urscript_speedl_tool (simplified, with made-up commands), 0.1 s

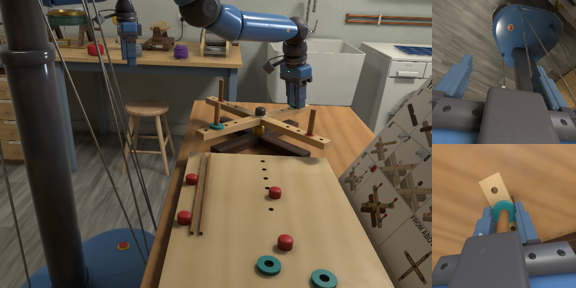R 264 350 1090, 16 98 8, 47 0 -88, 34. L -285 262 1225, 0 100 0, 39 0 -92, 94. Base. Camera 438, 1 42 91, 100 -3 0

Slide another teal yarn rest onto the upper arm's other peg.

right: speedl(in_tool([-0.002, 0.002, -0.020, 0.00, 0.00, 0.00]), a=5)
right: rq_move(189)
left: speedl(in_tool([0.000, 0.000, 0.000, 0.00, 0.00, 0.00]), a=5)
left: rq_move(0)
set_base([0.000, 0.000, 0.00])
